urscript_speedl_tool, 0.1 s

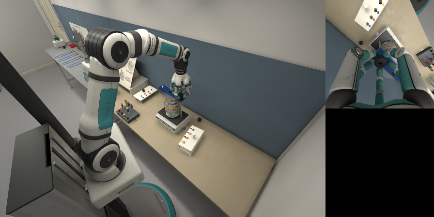R 58 588 725, 0 100 -1, -62 0 78, 40, tips 0 -28 147, 27 -9 147, 17 23 146, -17 23 147, -27 -9 146. Base. Camera 1696, -6 69 72, 100 9 0

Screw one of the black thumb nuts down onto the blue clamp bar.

speedl(in_tool([0.004, -0.005, 0.001, -0.02, -0.07, -1.93]), a=5)
rq_move(190)
set_thumb([0.000, 0.000, 0.000])
set_index([0.000, 0.000, 0.000])
set_middle([0.000, 0.000, 0.000])
set_ring([0.000, 0.000, 0.000])
set_little([0.000, 0.000, 0.000])
set_base([0.000, 0.000, 0.00])
